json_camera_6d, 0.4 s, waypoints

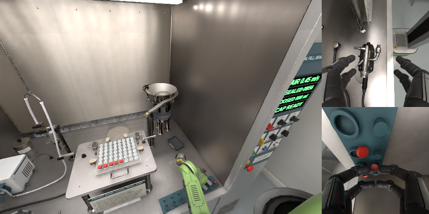R 276 454 798, 56 54 63, -42 -47 77, 14, tips 18 -16 130, 18 14 130, -18 9 128, -18 -8 128. L -539 496 492, 47 65 60, 35 48 -80, 94, tips 19 55 146, 18 -55 147, -18 -55 146, -18 55 146. Base. Head -21 31. Camera 834, 0 -86 -52
{"right": {"position": [0.276, 0.454, 0.798], "rotation": [-0.713, 0.701, 0.032, -0.425, -0.468, 0.775], "gripper": 0.014, "thumb": [0.018, -0.016, 0.130], "index": [0.018, 0.014, 0.130], "middle": [-0.018, 0.009, 0.128], "ring": [-0.018, -0.008, 0.128]}, "left": {"position": [-0.539, 0.496, 0.492], "rotation": [0.810, -0.586, 0.005, 0.352, 0.480, -0.803], "gripper": 0.094, "thumb": [0.019, 0.055, 0.146], "index": [0.018, -0.055, 0.147], "middle": [-0.018, -0.055, 0.146], "ring": [-0.018, 0.055, 0.146]}, "base": [0.000, 0.000, 0.000], "head": [-0.367, 0.540]}

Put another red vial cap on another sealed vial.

{"right": {"position": [0.188, 0.362, 0.730], "rotation": [-0.730, 0.680, -0.068, -0.513, -0.479, 0.712], "gripper": 0.000, "thumb": [0.018, -0.012, 0.128], "index": [0.018, 0.009, 0.128], "middle": [-0.018, 0.009, 0.128], "ring": [-0.018, -0.008, 0.128]}, "left": {"position": [-0.539, 0.496, 0.492], "rotation": [0.810, -0.587, 0.004, 0.352, 0.480, -0.803], "gripper": 0.094, "thumb": [0.019, 0.055, 0.146], "index": [0.018, -0.055, 0.147], "middle": [-0.018, -0.056, 0.147], "ring": [-0.018, 0.055, 0.146]}, "base": [0.000, 0.000, 0.000], "head": [-0.365, 0.541]}
